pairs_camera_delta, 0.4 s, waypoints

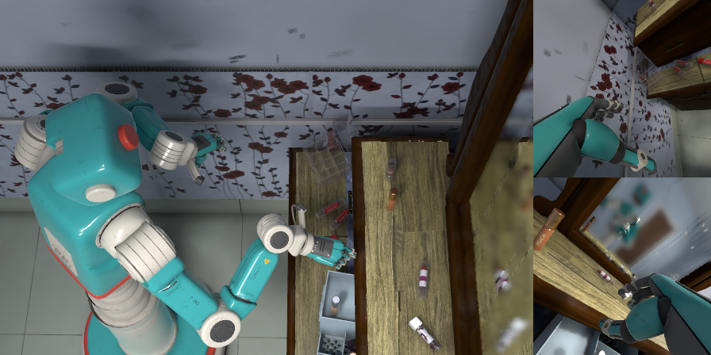R 148 150 1664, 42 34 84, 87 9 -48, 22, tips 10 9 82, 10 53 83, 4 28 48, -6 26 43, -14 26 39. L -119 -38 1765, 3 41 91, -72 64 -26, 63, tips 10 8 81, 14 -69 82, 3 -70 83, -8 -70 80, -19 -69 68. Camera 2423, -4 -41 -91

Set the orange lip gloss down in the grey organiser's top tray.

R: position x=+14 y=-56 z=-6 rotation rx=-22.1 ry=-3.6 rz=-12.5 grip=+1 thumb thumb_x=+1 thumb_y=+0 thumb_z=+0 middle middle_x=+0 middle_y=+0 middle_z=-1 little little_x=+0 little_y=+0 little_z=+0 | L: position x=+0 y=+0 z=+0 rotation rx=+0.0 ry=+0.0 rz=-0.1
